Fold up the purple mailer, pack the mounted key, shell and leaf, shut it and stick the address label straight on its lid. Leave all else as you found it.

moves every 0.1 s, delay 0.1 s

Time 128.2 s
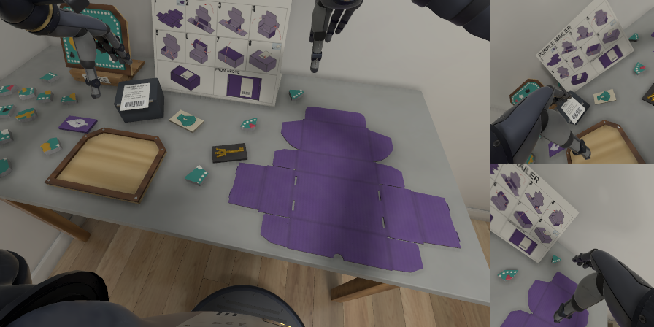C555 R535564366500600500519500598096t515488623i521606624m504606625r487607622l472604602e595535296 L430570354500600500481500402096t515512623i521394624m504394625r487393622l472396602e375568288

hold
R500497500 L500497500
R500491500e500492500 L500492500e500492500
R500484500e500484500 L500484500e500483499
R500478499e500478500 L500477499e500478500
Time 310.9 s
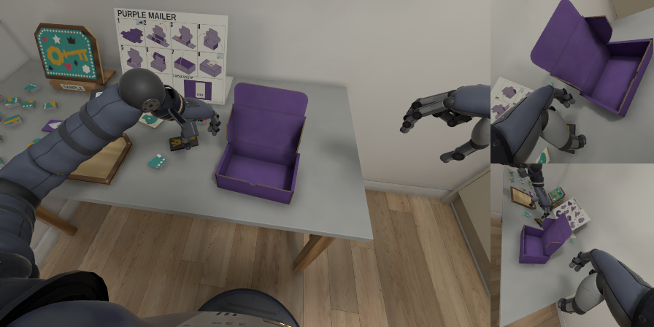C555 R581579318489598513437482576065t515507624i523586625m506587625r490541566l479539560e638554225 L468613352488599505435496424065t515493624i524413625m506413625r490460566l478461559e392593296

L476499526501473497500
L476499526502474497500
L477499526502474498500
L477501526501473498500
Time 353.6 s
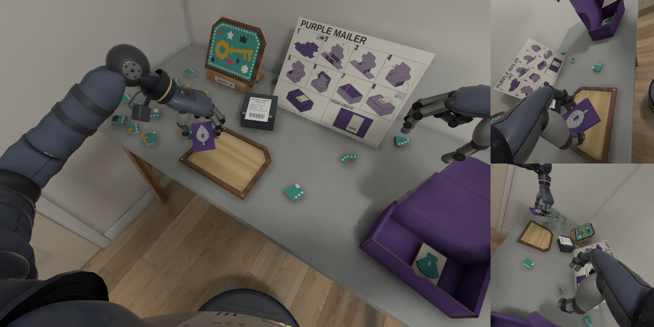C555 R581579317489599513437483576065t515507624i523586625m506587625r490541566l479539560e638554225 L472610348500600505401501486051t515487624i523421625m507421625r490459559l479460554e393591298

hold
hold
L500500501
L500500500499500500500
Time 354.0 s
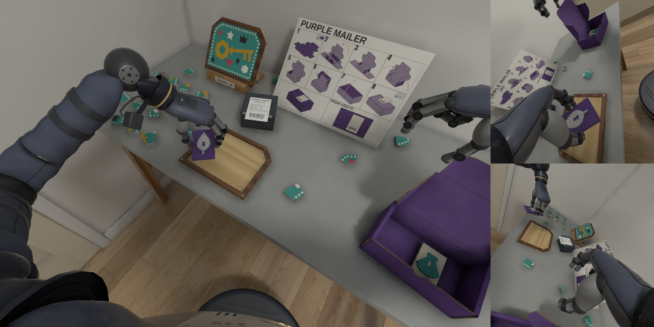C555 R581579317489599513437483576065t515507624i523586625m506587625r490541566l479539560e638554225 L473609343501600504400502493051t515487624i523421625m507421625r490459559l479460554e391591296

B500500506
B500500517
B500500530
R498500501 L498500501 B500500541
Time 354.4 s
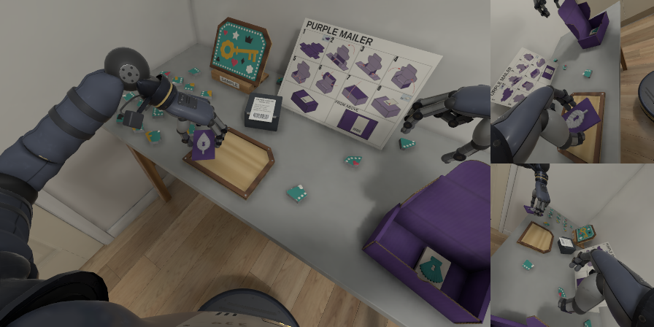C555 R581579317489598514437483576065t515507624i523586625m506587625r490541566l479539560e637554223 L473609343501600503400501493051t515487624i523421625m507421625r490459559l479460554e392591298

B500500550
L498500500 B500500559
R499500500 B500500566
B500500571
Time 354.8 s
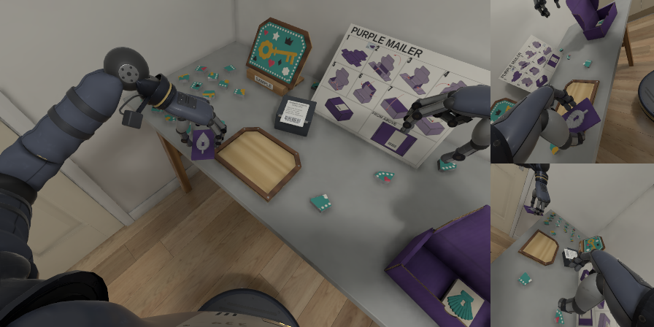C555 R581579317489599513437483576065t515507624i523586625m506587625r490541566l479539560e638554221 L472609343501600503400501493051t515487624i523421625m507421625r490459559l479460554e393591299

L499500499500499500500 B500500574
Li501503500m499504500r500499499l500499499 B500500576
L500499500 B500500575
B500500573
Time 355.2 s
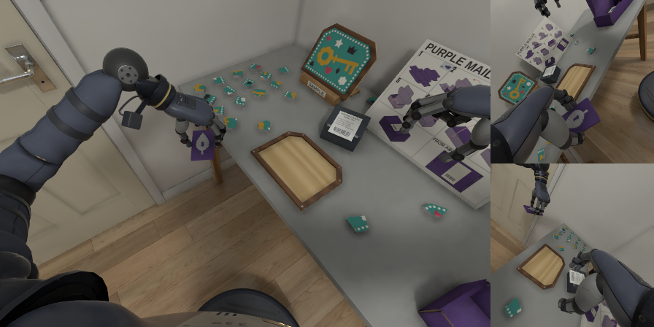C555 R581579317489599513437483576065t515507624i523586625m506587625r490541566l479539560e638554225 L472609343501600503400502492051t515487624i524421626m506421626r490458558l478459553e391591296

B500500569
B500500563
B500500554
B500500545
